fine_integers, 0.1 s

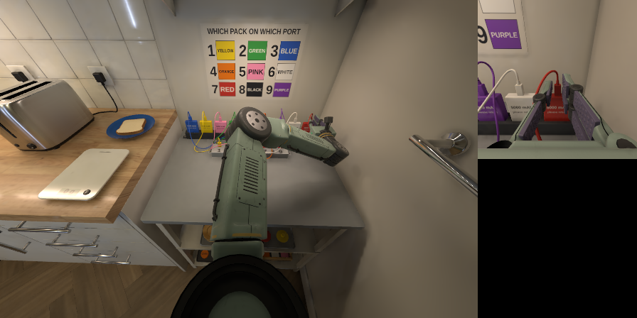R 906 -342 130, 100 -2 -4, -2 -100 0, 17. Base. Head 1 45. Camera 238 1 528, 71 1 -70, 1 -100 0
90598,-34161,12978,22541,-257,21657,1704,0,0,0,99,7775

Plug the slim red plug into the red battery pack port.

87598,-34191,13978,22518,-261,21678,4501,3,4,-1,81,7775
